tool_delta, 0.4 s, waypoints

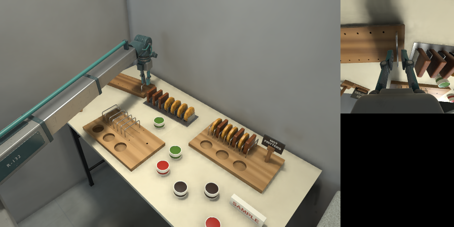R -135 778 1189, 0 100 0, 86 0 -51, 19. Base. Camera 1636, 0 65 76, 100 0 0

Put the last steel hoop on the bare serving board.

R500500505500500500500 B500500500
